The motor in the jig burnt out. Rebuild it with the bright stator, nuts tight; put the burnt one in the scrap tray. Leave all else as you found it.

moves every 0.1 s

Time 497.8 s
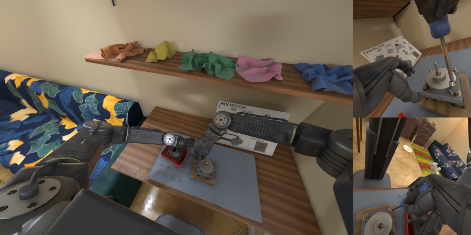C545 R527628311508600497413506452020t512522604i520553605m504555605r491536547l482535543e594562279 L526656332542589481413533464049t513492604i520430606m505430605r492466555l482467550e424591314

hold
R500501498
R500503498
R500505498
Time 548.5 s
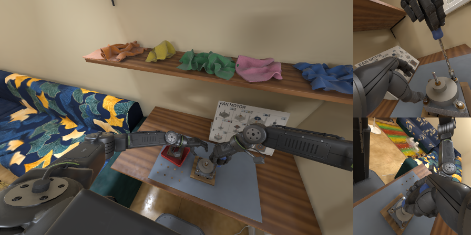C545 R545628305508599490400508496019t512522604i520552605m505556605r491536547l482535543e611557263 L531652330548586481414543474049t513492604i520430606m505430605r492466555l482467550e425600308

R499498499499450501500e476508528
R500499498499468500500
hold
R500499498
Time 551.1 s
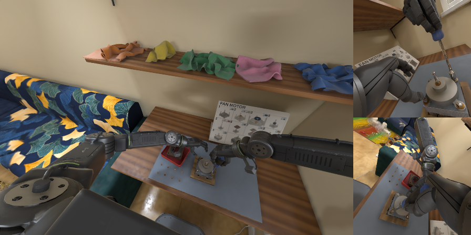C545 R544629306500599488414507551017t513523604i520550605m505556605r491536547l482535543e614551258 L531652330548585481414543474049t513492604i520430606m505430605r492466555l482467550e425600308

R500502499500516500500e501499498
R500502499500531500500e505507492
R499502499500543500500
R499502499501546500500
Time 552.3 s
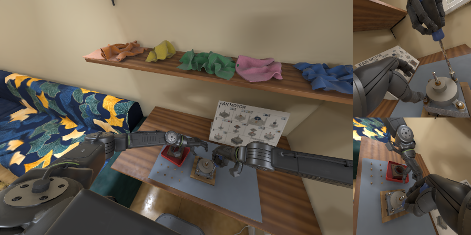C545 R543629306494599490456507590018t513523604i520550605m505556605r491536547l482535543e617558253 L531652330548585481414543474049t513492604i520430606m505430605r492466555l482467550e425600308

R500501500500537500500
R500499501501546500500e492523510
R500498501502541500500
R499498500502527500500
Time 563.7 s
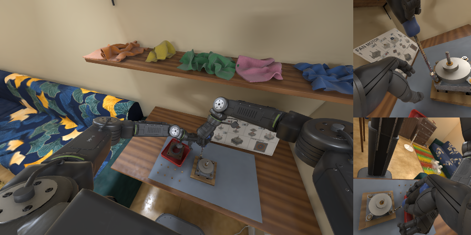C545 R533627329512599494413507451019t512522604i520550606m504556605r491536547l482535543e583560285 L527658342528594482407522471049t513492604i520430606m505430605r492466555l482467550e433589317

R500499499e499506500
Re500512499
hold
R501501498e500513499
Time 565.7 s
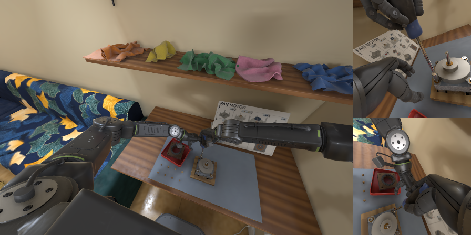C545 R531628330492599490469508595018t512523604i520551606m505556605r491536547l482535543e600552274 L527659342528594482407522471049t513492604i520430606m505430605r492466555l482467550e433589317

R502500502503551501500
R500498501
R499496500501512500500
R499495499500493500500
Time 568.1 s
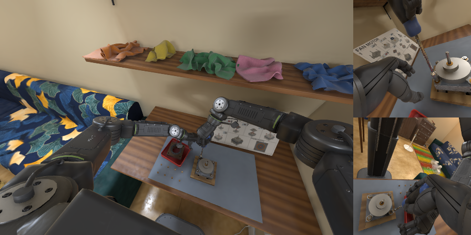C545 R533627329511599493413507452019t513522604i520551606m505556605r491536547l482535543e583561285 L527658342528594482407522471049t513492604i520430606m505430605r492466555l482467550e432589317

R501500498
R501502498
R501504498
R501504498500501500500
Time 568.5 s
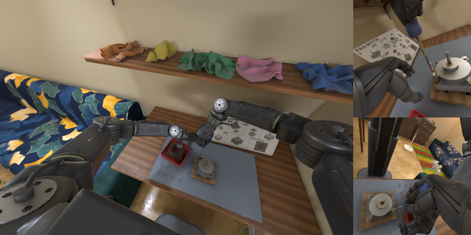C545 R533628329511599493413507452019t513522604i520551606m505556605r491536547l482535543e583561285 L527658342528594482407522471049t513492604i520430606m505430605r492466555l482467550e432589317

R500503499500508500500
R500502499500518500500
R499502499501538500500
R499502499501557500500e536489479
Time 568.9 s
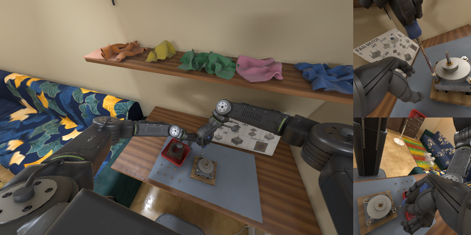C545 R533628329510599491404508475018t513522604i520551606m505556605r491536547l482535543e587561283 L527658342528594482407522471049t513492604i520430606m505430605r492466555l482467550e433589317

R500501500501571501500t499511497m500490496
R500501500501574502500m500491497e529465480
R500501500501559503500
R499501499501540503500
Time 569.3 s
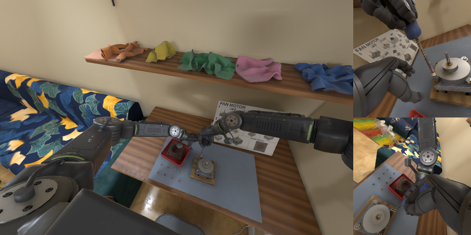C545 R532629330501599488412507546018t513523604i520551606m505556605r491536547l482535543e597552277 L527658342528594482407522471049t513492604i520430606m505430605r492466555l482467550e433589318

R500501499500524502500
R500501499500517500500m500490496
R500501499500515500500
R499501499500515500500e486475506
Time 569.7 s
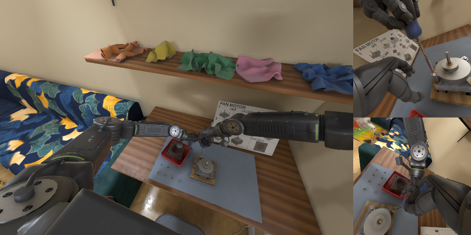C545 R532629329498599488423506564018t512522604i520550606m505556605r491536547l482535543e596545276 L527659342528594482407522471049t513492604i520430606m505430605r492466555l482467550e433589317

R499501499500514500500
R499501499500514500500
R499501499501514500500
R501501498500514499500e464466510
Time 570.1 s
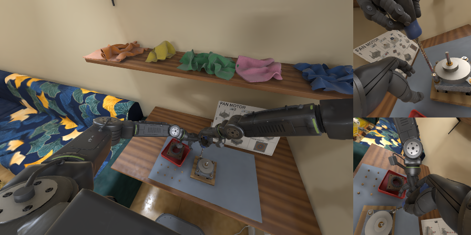C545 R531629330496599489434506575018t512522604i520550606m505556605r491536547l482535543e589535279 L527659342528594482407522471049t513492604i520430606m505430605r492466555l482467550e433589317

R501501498500515499500e478480506
R500502497499523500500e516518496
R500502499500535500500t500511497m500492497
R502501501501545500500
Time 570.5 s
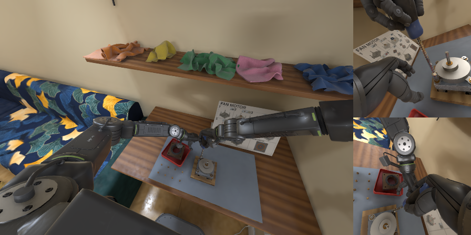C545 R531629329494599488457508590018t511523604i520550606m505557605r491536547l482535543e590535279 L528658342528594482407522471049t513492604i520430606m505430605r492466555l482467550e433589317

R504500503502549500500e519542497
R503500503502548500500e504529503
R500498502502534500500
R499496500501515500500m499489496
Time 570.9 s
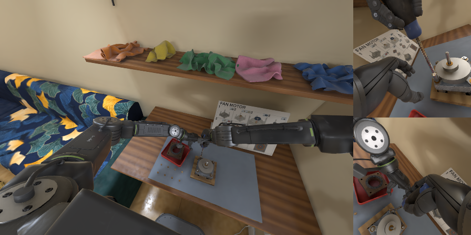C545 R532628330489599494502506600019t512523604i520551606m505556605r491536547l482535543e595545278 L527658342528594482407522470049t513492604i520430606m505430605r492466555l482467550e433589317

R499495499501496500500
R500495498500482500500
R500496497500469500500m500491496e503484495
R500498496499458500500e493472499
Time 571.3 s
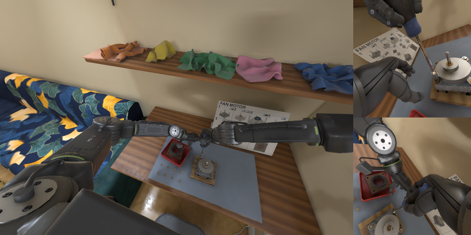C545 R531627330491599492481506598018t512522604i520550606m504556605r491536547l482535543e595544277 L527658342528594482407522471049t513492604i520430606m505430605r492466555l482467550e432589317

R500499496499451500500e477458505
R500498498500454500500e472462508
R500496502502462501500
R500496503503469501500
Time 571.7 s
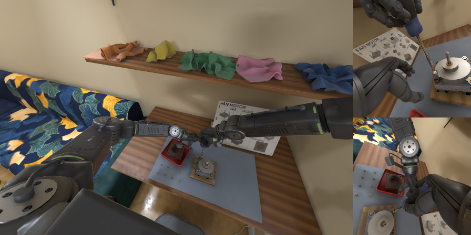C545 R532627329496599488437507578018t512522604i520550606m504556605r491536547l482535543e590533278 L528658342528594482407522471049t513492604i520430606m505430605r492466555l482467550e433589317

R500498500501471501500e532551489
R502499496500471501500e531559488
R503499496499463501500e521562492
R503500496500449500500e502556502
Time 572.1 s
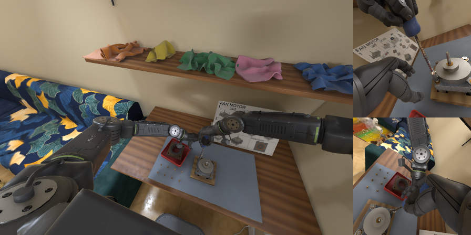C545 R532627329501599487414507551018t512522604i520550606m504556605r491536547l482535543e598549275 L527658342528594482407522470049t513492604i520430606m505430605r492466555l482467550e432589317

R502500497500436500500e485548511
R501499497500428501500
R500499497499431502500e460523525
R500499497499441501500
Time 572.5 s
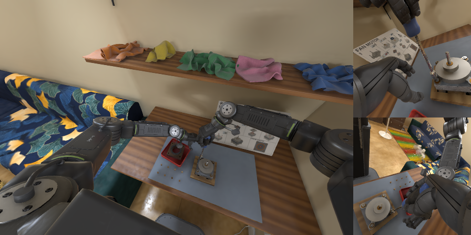C545 R533627329509599491403507478018t512522604i520550606m504556605r491536547l482535543e592563280 L527659342528594482407522471049t513492604i520430606m505430605r492466555l482467550e433589317

R500499498499458501500
R500501498500476500500
R500502498
R500504499
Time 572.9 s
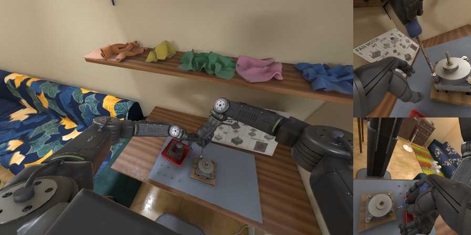C545 R533628328510599493413506452018t512522604i520550606m504556605r491536547l482535543e585565284 L527658342528594482407522471049t513492604i520430606m505430605r492466555l482467550e433589317

R500503499500503499500
R500502499500512499500
R500501499501528499500e519497490
R499502499501548499500
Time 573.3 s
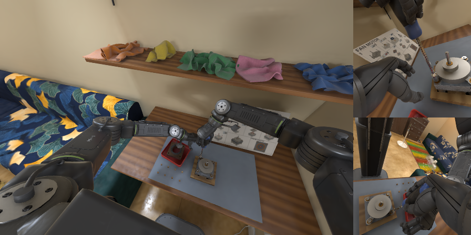C545 R533628329510599491406507467018t512522604i520550606m504556605r491536547l482535543e586565283 L527658342528594482407522471049t513492604i520430606m505430605r492466555l482467550e433589317

R500501500501565500500e540485476
R500501500501575500500
R500501500501574501500e527461481
R499501500501565502500
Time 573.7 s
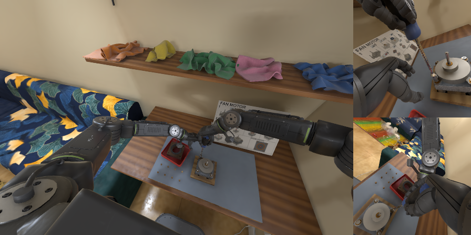C545 R532628330503599487411508544018t513523604i520551606m504557605r491536547l482535543e598557276 L527658342528594482407522471049t513492604i520430606m505430605r492466555l482467550e432589318

R499501499501555502500e498454499
R499501498501550501500e499475499
R499501498501552501500e508510494
R499501500501557501500
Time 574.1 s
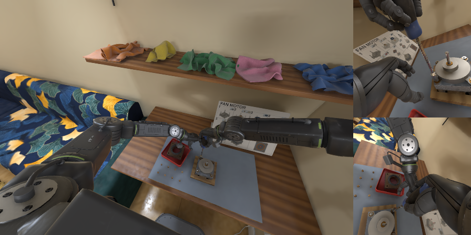C545 R532629329495599488450508586018t512523604i520551606m504557605r491536547l482535543e599548275 L528659342528594482407522471049t513492604i520430606m505430605r492466555l482467550e433589317

R501501502502558501500
R501500502503555500500
R500499501502539500500
R499496500502518500500
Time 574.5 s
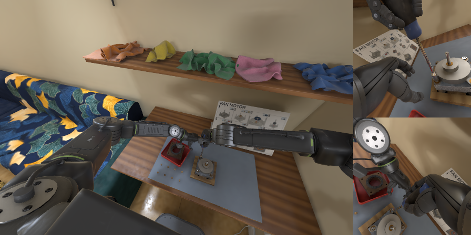C545 R532628330489599494502506600018t512523604i520551606m504556605r491536547l482535543e599557275 L527658342528594482407522471049t513492604i520430606m505430605r492466555l482467550e433589317

R499495500501498500500
R500495499500483500500
R500496497500468500500e507486495
R500498496499454499500e504474496
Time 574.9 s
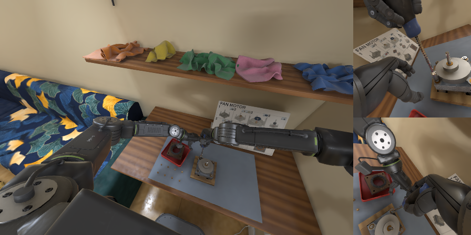C545 R531628330491599492482507598018t512523604i520551606m504556605r491536547l482535543e600557274 L527659342528594482407522471049t513492604i520430606m505430605r492466555l482467550e433589317

R500498496500445500500e500473499
R501498498500443500500e499484500
R501497500501445501500e498503502
R500497500501444501500
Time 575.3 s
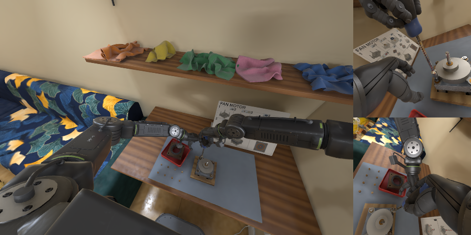C545 R532628329499599487428508569018t512523604i520551606m504556605r491536547l482535543e600551274 L527659342528594482407522471049t513492604i520430606m505430605r492466555l482467550e433590317

R500498498500438502500
R500499497499431502500
R500499496499425502500e466532524
R500498497499428502500e458518528
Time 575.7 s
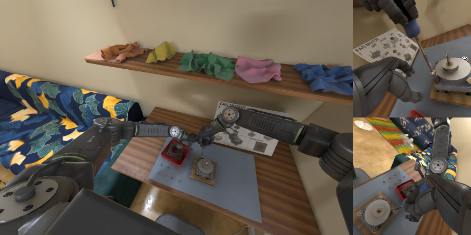C545 R533628329508599489400508500018t512523604i520551606m504556605r491536547l482535543e595563277 L527659342528594482407522471049t513492604i520430606m505430605r492466555l482467550e433590317

R499498497499438502500e458503526
R499497498499454501500e464496521
R500498498500473500500
hold
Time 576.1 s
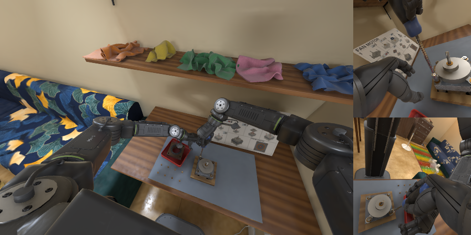C545 R533627328511599493412506453018t512523604i520551606m504556605r491536547l482535543e585562284 L527658342528594482407522470049t513492604i520430606m505430605r492466555l482467550e433589317

hold
hold
hold
R501500499
R501502499500500499500
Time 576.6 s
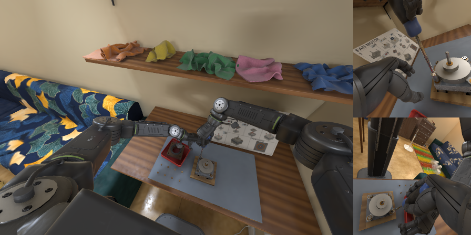C545 R533627329511599493413507452018t512523604i520551606m504556605r491536547l482535543e584562285 L527658342528594482407522471049t513492604i520430606m505430605r492466555l482467550e433589317

R501503499
R500504498500501499500
R500503498500508500500e502500500
R499501498500518500500
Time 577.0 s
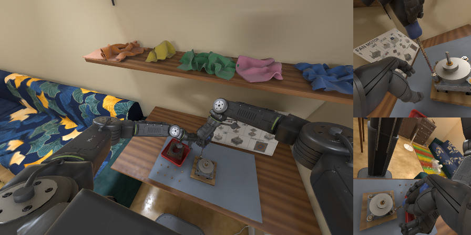C545 R533628329512599493412507453018t512523604i520551606m504556605r491536547l482535543e584562285 L527658342528594482407522471049t513492604i520430606m505430605r492466555l482467550e433589317

R499501499501538500500
R499501500501557500500e536488479
R500501500501571500500
R500501500501574501500m501491497e529465480
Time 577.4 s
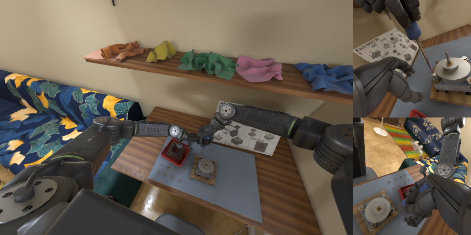C545 R532629329509599488401509504018t512523604i520551606m504557605r491536547l482535543e593559280 L527658342528594482407522471049t513492604i520430606m505430605r492466555l482467550e433589317

R499501499501560503500
R499500499501541503500
R499501499501527502500e496472500
R500501499500520501500
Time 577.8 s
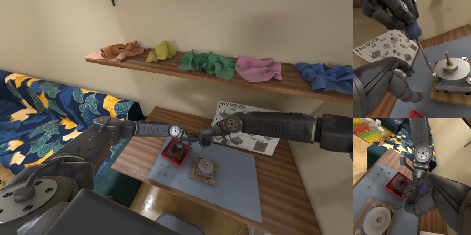C545 R532629330499599487418507556018t512523604i520550606m506556605r491536547l482535543e597548277 L527658342528594482407522471049t513492604i520430606m505430605r492466555l482467550e433589317

R500501499500518500500
R499501498500517500500
R499501498500517500500
R500501498500517500500
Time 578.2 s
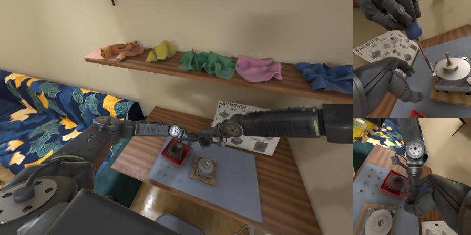C545 R531628330497599487430507571018t512522604i520550606m506556605r491536547l482535543e591537278 L527658342528594482407522471049t513492604i520430606m505430605r492466555l482467550e433589317

R501501499500517500500e470470509
R500502497499522500500e501502500
R499501498499532500500
R501501500501542500500
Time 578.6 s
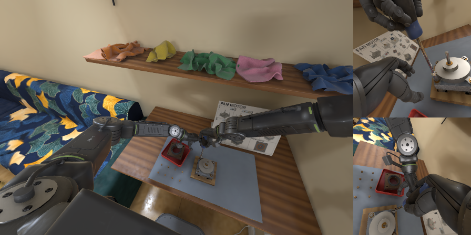C545 R532629329494599487449509585018t511523604i520551606m506557605r491536547l482535543e590534279 L528658342528594482407522471049t513492604i520430606m505430605r492466555l482467550e433589317

R503500502502547500500
R502498502503547500500t502509498m499490497e506530502
R500496501502539500500
R499494500502522500500
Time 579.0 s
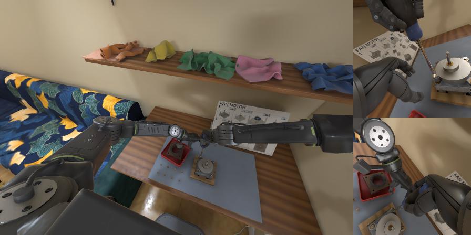C545 R531629330489599493496507600019t513523604i520551606m505557605r491536547l482535543e594545278 L527658342528594482407522471049t513492604i520430606m505430605r492466555l482467550e432589317

R499493499501503500500m500489496
R500494499500487500500
R501496498499474500500
R501498497499464500500e500480496
